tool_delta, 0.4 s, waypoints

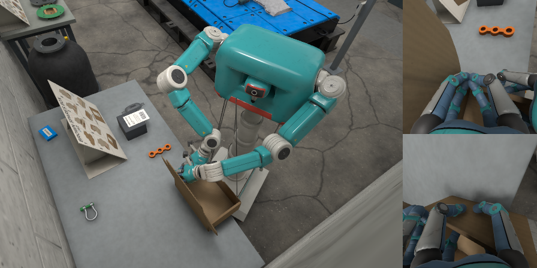R 1 1060 561, -41 86 -31, 91 36 -20, 18, tips 0 -18 121, 17 0 121, 0 14 119, -12 0 119. L -55 1011 531, -66 68 30, 11 -31 94, 1, tips 0 7 123, 7 0 124, 0 -7 122, -4 0 120. Base. Camera 1953, 4 80 60, 100 -5 0

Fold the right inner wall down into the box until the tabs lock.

R498500502500500500482t500516491i479500487m500484490r519500487 L504502493500498499499t500498499i491500496m500503499r497500501 B500500500
